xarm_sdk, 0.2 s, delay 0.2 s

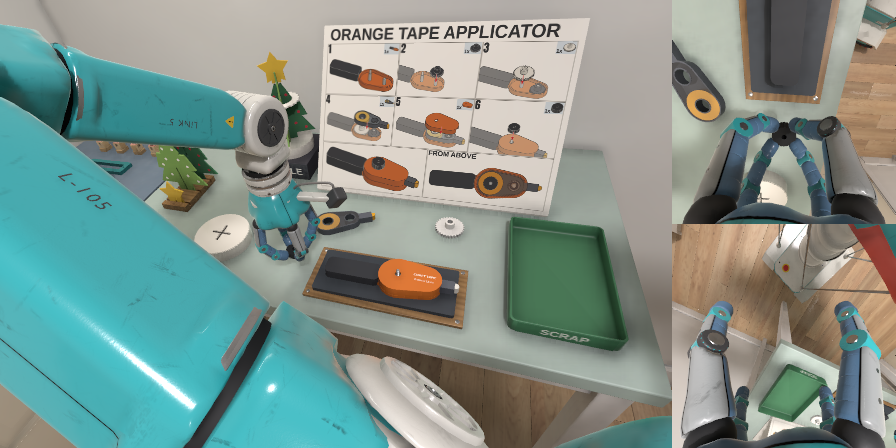R 286 43 152, 0 0 -100, 0 100 0, 126, tips 0 -73 123, 72 0 123, 0 72 123, -72 0 123. L 270 569 55, 3 -3 -100, -42 -91 2, 20, tips 0 17 122, 16 0 122, 0 -17 122, -17 0 122. Camera 17 249 465, 55 49 -68, 57 -81 -12
right.set_servo_cartesian([286.3, 43.2, 151.7, 180.0, -0.1, -179.9])
right.set_gripper_position(850)
right.move_thumb(0.0, -72.5, 123.2)
right.move_index(72.4, 0.0, 123.3)
right.move_middle(0.0, 72.4, 123.3)
right.move_ring(-72.4, 0.0, 123.3)
left.set_servo_cartesian([269.8, 568.9, 55.2, 179.0, -2.5, -24.6])
left.set_gripper_position(138)
left.move_thumb(0.0, 16.6, 122.2)
left.move_index(16.4, 0.0, 122.3)
left.move_middle(0.0, -17.3, 122.1)
left.move_ring(-17.5, 0.0, 122.2)

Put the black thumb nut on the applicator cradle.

right.set_servo_cartesian([286.4, 43.1, 151.7, 180.0, -0.1, -179.9])
left.set_servo_cartesian([263.4, 590.8, 52.6, 180.1, 0.3, -28.2])
left.set_gripper_position(38)
left.move_thumb(0.0, 8.5, 118.4)
left.move_index(4.3, 0.0, 116.4)
left.move_middle(0.0, -5.8, 116.5)
left.move_ring(-6.2, 0.0, 117.3)
